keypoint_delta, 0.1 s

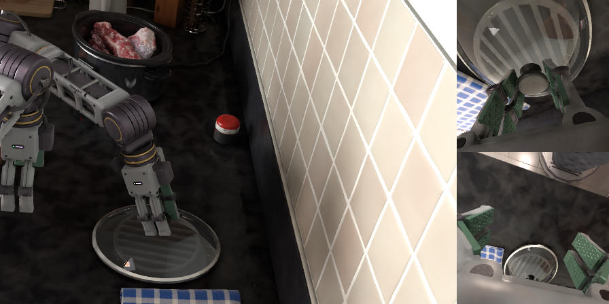R -231 761 857, 0 100 0, -9 0 100, 112. L 16 879 945, 36 93 -10, 26 0 97, 42. Camera 954, 10 59 80, 99 -17 0

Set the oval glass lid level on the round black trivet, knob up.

R500500500500499500500500500 L501500500504500517495500482
